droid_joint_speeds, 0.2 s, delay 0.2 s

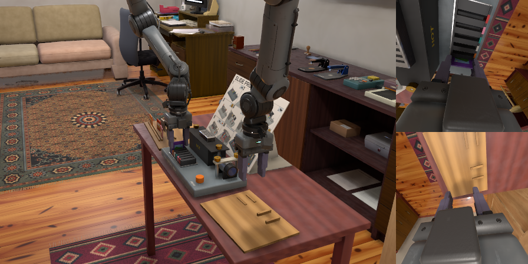R joints -1 76 -72 105 -19 -29 15, 129 -421 172, 0 0 -100, 99 -17 0, 50. L joints 22 18 -97 79 -34 -54 26, 154 39 82, 0 1 -100, -99 16 0, 49. Torso joints 728. Base. Camera -540 -1175 718, 50 77 -39, 84 -54 1

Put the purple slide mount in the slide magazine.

[0.00, 0.00, 0.00, 0.00, 0.00, 0.00, 0.00, 0.46, 0.00, 0.00, 0.00, 0.00, 0.00, 0.00, 0.00, 0.32, 0.000, 0.000, 0.000, 0.00]
